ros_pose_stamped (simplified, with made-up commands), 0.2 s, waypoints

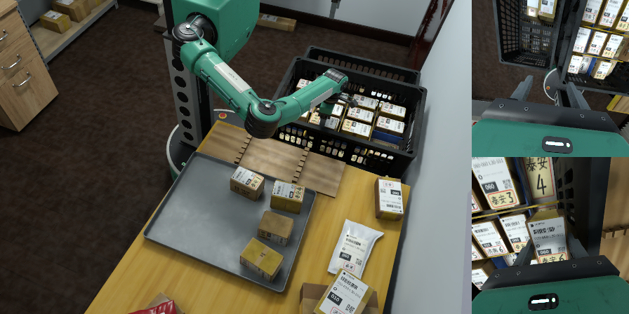R 563 -59 802, 1 -6 -100, 12 -99 6, 67. L 414 323 1050, 0 0 -100, 11 -99 0, 72. Base. Camera 771 -1138 1916, -30 53 -79, 87 49 0
right_pose: {position: {x: 0.5627, y: -0.0593, z: 0.8015}, orientation: {x: 0.998, y: 0.059, z: 0.002, w: 0.030}}
right_gripper: {position: 0.0669}
left_pose: {position: {x: 0.4144, y: 0.3233, z: 1.0500}, orientation: {x: -0.998, y: -0.056, z: 0.000, w: 0.002}}
left_gripper: {position: 0.0721}
base: {forward: 0.0000, left: 0.0000, turn_left: 0.000}

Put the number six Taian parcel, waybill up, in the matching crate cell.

right_pose: {position: {x: 0.5628, y: -0.0596, z: 0.7809}, orientation: {x: 0.998, y: 0.059, z: 0.002, w: 0.031}}
right_gripper: {position: 0.0630}
base: {forward: -0.0001, left: 0.0000, turn_left: 0.000}
